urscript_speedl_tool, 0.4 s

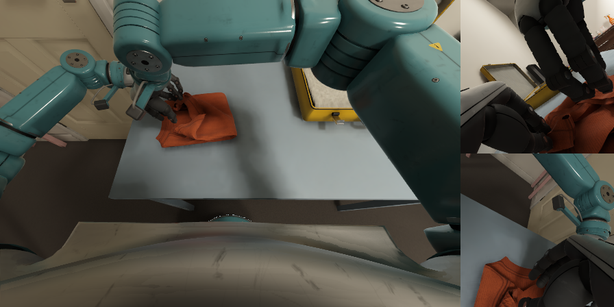R -169 334 255, 21 98 1, -88 19 44, 27, tips 15 26 124, 21 68 125, 4 68 125. L -165 363 357, 59 81 2, -79 58 -20, 0, tips 15 -37 126, 22 -51 126, 4 -53 127. Base. Head 1 66. Camera 410, 0 91 41, 100 0 0

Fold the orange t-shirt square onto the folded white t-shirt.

speedl(in_tool([-0.037, -0.082, -0.031, -0.32, 0.15, 0.00]), a=5) # right
rq_move(183) # right
set_thumb([0.000, 0.000, 0.000]) # right
set_index([0.000, 0.000, 0.000]) # right
set_middle([0.000, 0.000, 0.000]) # right
speedl(in_tool([0.000, 0.000, 0.000, 0.00, 0.00, 0.00]), a=5) # left
rq_move(255) # left
set_thumb([0.000, 0.000, 0.000]) # left
set_index([0.000, 0.000, 0.000]) # left
set_middle([0.000, 0.000, 0.000]) # left
set_base([0.000, 0.000, 0.000])
set_head([0.00, 0.00])
